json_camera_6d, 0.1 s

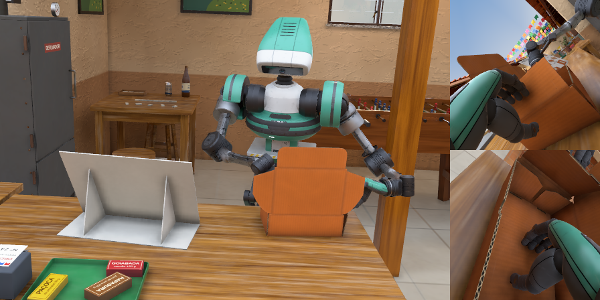R 224 243 1688, -4 97 25, 98 8 -18, 52, tips 15 13 124, 21 80 125, 4 80 125, -12 81 121, -27 83 109. L 414 172 1672, -75 66 -4, 63 74 23, 48, tips 14 -15 124, 21 -78 125, 4 -78 125, -13 -79 122, -27 -81 110. Base. Camera 1461, 4 -96 -26
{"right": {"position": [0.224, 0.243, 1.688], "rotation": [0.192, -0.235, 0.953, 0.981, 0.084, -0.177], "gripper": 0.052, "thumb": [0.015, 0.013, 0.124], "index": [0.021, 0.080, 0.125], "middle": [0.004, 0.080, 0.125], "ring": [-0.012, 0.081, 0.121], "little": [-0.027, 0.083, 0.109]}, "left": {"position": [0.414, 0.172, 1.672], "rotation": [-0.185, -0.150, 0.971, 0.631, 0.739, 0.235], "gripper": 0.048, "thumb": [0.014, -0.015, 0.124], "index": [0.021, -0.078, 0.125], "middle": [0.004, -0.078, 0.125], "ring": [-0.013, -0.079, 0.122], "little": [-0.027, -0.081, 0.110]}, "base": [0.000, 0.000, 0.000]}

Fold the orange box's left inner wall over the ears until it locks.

{"right": {"position": [0.223, 0.258, 1.693], "rotation": [0.189, -0.242, 0.952, 0.982, 0.075, -0.176], "gripper": 0.038, "thumb": [0.013, 0.023, 0.124], "index": [0.021, 0.079, 0.125], "middle": [0.004, 0.080, 0.126], "ring": [-0.012, 0.081, 0.122], "little": [-0.027, 0.082, 0.109]}, "left": {"position": [0.391, 0.180, 1.666], "rotation": [-0.238, -0.086, 0.967, 0.661, 0.716, 0.226], "gripper": 0.043, "thumb": [0.015, -0.019, 0.124], "index": [0.021, -0.076, 0.125], "middle": [0.004, -0.077, 0.125], "ring": [-0.013, -0.077, 0.122], "little": [-0.027, -0.079, 0.110]}, "base": [0.000, 0.000, 0.000]}
